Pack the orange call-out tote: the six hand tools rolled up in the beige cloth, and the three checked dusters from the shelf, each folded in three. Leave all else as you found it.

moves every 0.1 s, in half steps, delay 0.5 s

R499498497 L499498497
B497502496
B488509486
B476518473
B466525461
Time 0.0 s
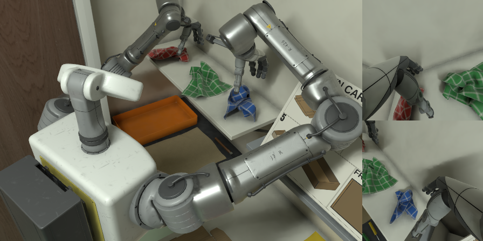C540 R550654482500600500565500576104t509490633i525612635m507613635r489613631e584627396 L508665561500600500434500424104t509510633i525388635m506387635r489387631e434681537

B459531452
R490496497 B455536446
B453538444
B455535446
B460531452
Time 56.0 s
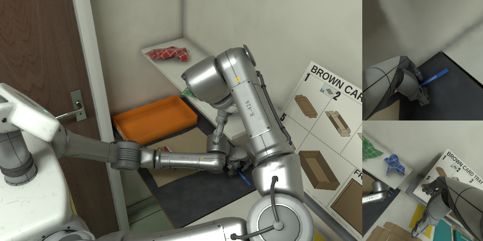C540 R534654423500600500586500551104t509490633i525612635m507613635r489613631e539627331 L559778498503600502414503450010t517468622i518430623m507453580r489456571e447730474

Lt500497500m500500497r500500497
Lt500498500i501503500m500500497r500500497
Lt500498500m500500497r500500497
Lt500498500i500502500m500500497r500499497
Lt500498500i500502500m500500497
Lt500498500i500502500m500499497r500499498
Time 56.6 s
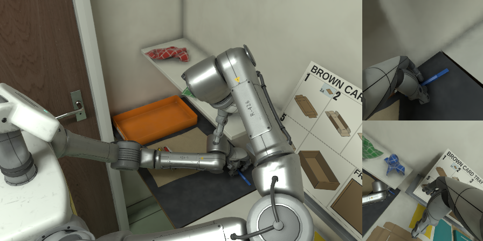C540 R534654423500600500586500551104t509490633i525612635m507613635r489613631e539627331 L559778499503600502414503450004t517464621i519434622m507453576r489456568e447730474

Lt500498500i500502500r500499498
L498496499t500498500i500503500
L498492499t500497500
L498486499
L497482501t500496499i501503499
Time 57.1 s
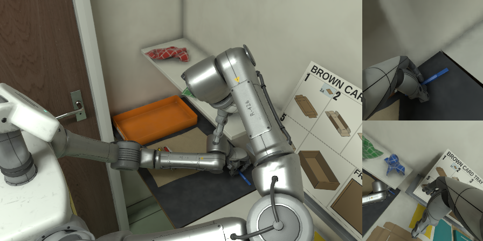C540 R534654423500600500586500551104t509490633i525612635m507613635r489613631e539627331 L559778499503600502414503450000t518462621i519437622m507453571r489455563e447730474

L497480501t500497499i501504499
L498480499t500497499
L491480499
L480480502t500496499
L463480508t500496499
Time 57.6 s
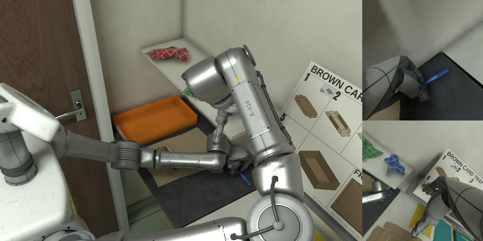C540 R534654423500600500586500551104t509490633i525612635m507613635r489613631e539627331 L559777499503600502414503450000t518460622i519438623m507452570r489455561e447730475

L442480514t500496499
L422482521499500502500
L411482524
L406482525
L401484525498498503500
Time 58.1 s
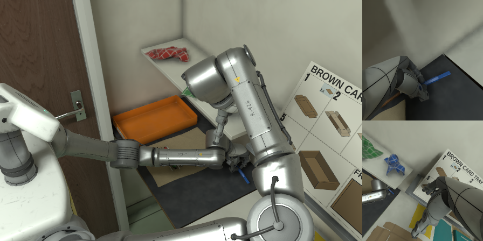C540 R534654423500600500586500551104t509490633i525612635m507613635r489613631e539627331 L557772499503600502414503450000t518460622i520439623m507452570r489455561e445730476

L405488522e424514529
L415494521
L419498522
L420498520498500503500
L420498520
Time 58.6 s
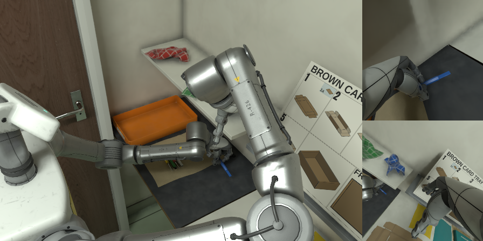C540 R534654423500600500586500551104t509490633i525612635m507613635r489613631e539627331 L537767504503600502414504449000t518460622i520439623m507452570r489455561e427738484

L420500520
L420500520
L423500519
L427500517499498502500
L434500516
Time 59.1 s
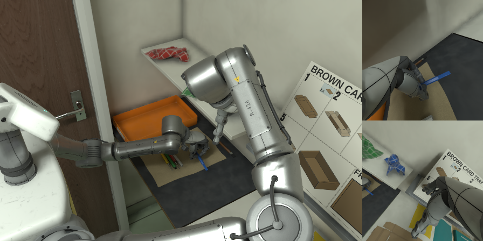C540 R534654424500600500586500551104t509490633i525612635m507613635r489613631e539627331 L512766511502600501414502449000t518460622i520439623m507452570r489455561e403742490

L443500513498500503500
L453502512
L467502508
L481502505
L490508501
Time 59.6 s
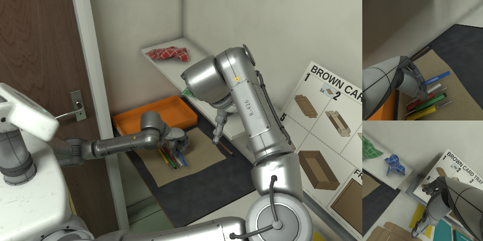C540 R534654424500600500586500551104t509490633i525612635m507613635r489613631e539627331 L494766516501600501414501448000t518459622i520439623m507452570r489455561e388743492

L496514500
L496516500
L496516500
L497510498
L499504497
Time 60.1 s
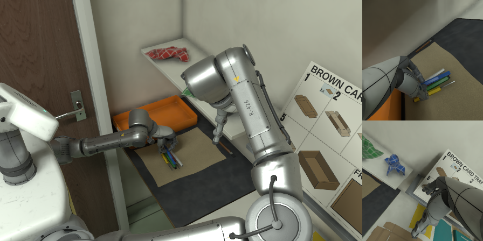C540 R534654424500600500586500551104t509490633i525612635m507613635r489613631e539627331 L483767519500600500414500448000t518459622i520439623m507452570r489455561e377742492

hold
hold
hold
L500500500500498500500
L502502501500496500500
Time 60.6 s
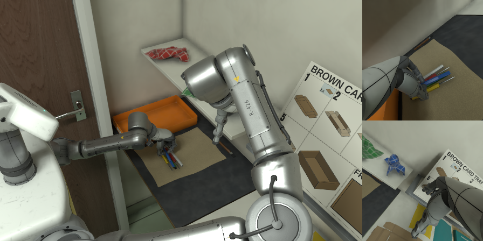C540 R534654424500600500586500551104t509490633i525612635m507613635r489613631e539627331 L482771520500600499414500448000t518459622i520439623m507452570r489455561e376743491

L505504503501496498500
L506504501501494498500
L506506501502494501500
L506506501502494501500
L506504501500496500500
L503502502500496500500
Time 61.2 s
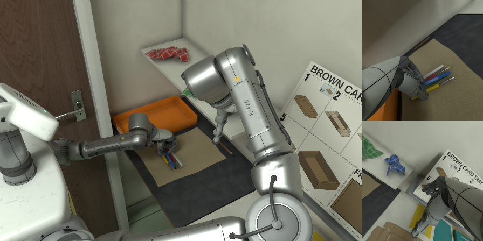C540 R534654424500600500586500551104t509490633i525612635m507613635r489613631e539627331 L483772520500600499415500447000t518459622i520439623m507452570r489455561e377743490

hold
hold
hold
hold
Lt500498499i500502499
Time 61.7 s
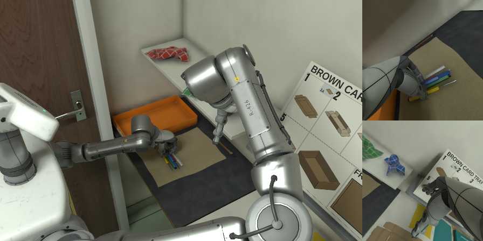C540 R534654424500600500586500551104t509490633i525612635m507613635r489613631e539627331 L484774521500600500418500443000t518460622i520439623m507452570r489455561e379744489

Lt500499500i500501500
Lt500501500i500499500
Lt500501500
Lt500502500i500498500
hold
Lt499505500i499495500m500500501
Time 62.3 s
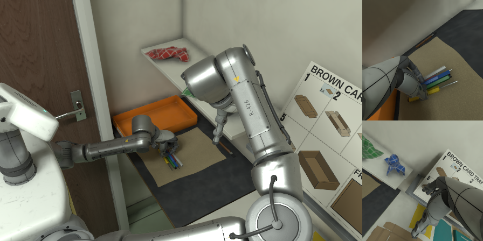C540 R534654424500600500586500551104t509490633i525612635m507613635r489613631e539627331 L485774521500600500418500442000t518460622i519439623m507452570r489455561e380745489

Lt499506500i499494500m500501505r500501505
Lm500500507r500501506
Lm500500507r500501506
Lt500502500m500500505r500501505
hold
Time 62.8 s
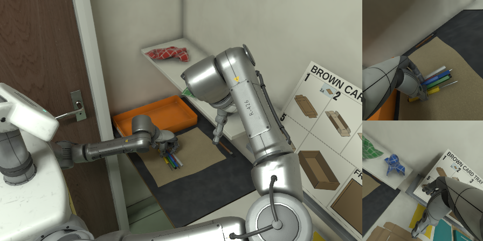C540 R534654424500600500586500551104t509490633i525612635m507613635r489613631e539627331 L485774521500600500418500442001t518462622i519437623m507452570r489455561e380745489

Lm500500502
Lr500500501
L499494497
L499486497
L500478496
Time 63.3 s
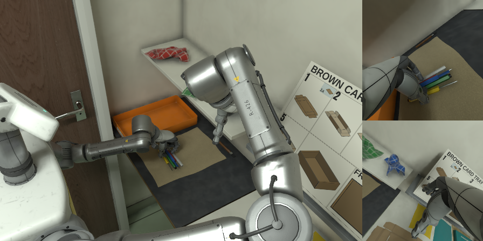C540 R534654424500600500586500551104t509490633i525612635m507613635r489613631e539627331 L485774521500600500418500442010t517468622i518431623m507453579r489456569e380745489

L500474496
L508472495
L520472498501502498500
L534476502502502497500
L548476505503502495500
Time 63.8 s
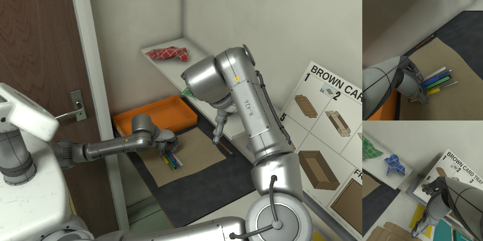C540 R534654424500600500586500551104t509490633i525612635m507613635r489613631e539627331 L485772521500600500418500442010t517468622i518431623m507453580r489457571e380744489

L552478506503502495500
L544482505503502495500
L528486503
L512492500
hold
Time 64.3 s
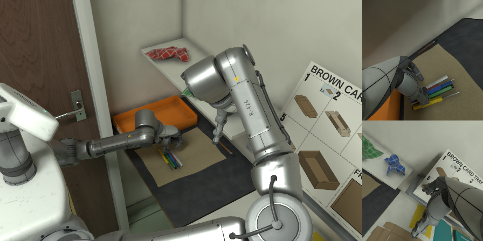C540 R534654424500600500586500551104t509490633i525612635m507613635r489613631e539627331 L490766521501600501418502443010t517468622i518431623m507453580r489457571e385743491

hold
hold
Lt500501501i499498502m500500501
Lt498507507i499489509m499499512r500501506
Lt495522512i499475512m498490533r499498528
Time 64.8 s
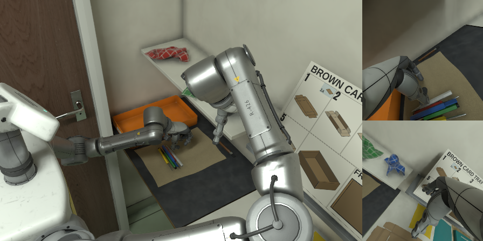C540 R534654424500600500586500551104t509490633i525612635m507613635r489613631e539627331 L499763522504600502417505444010t517468622i518431623m507453580r489457571e393742492

Lt493534510i503465508m497462549r498477552
Lt494532504i506471502m500444540r498440552
Lm500452520r499440530
Lt499509498i505495499m502473503r502460507
Lm501486500r501482498
Lr501490499
